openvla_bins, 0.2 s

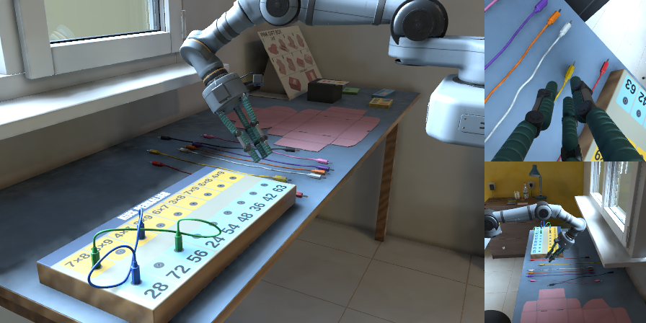R 47 -20 1117, 52 85 -6, 64 -43 -64, 24. Camera 430, 0 -94 -35

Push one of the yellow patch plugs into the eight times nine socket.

131 134 126 128 120 125 47
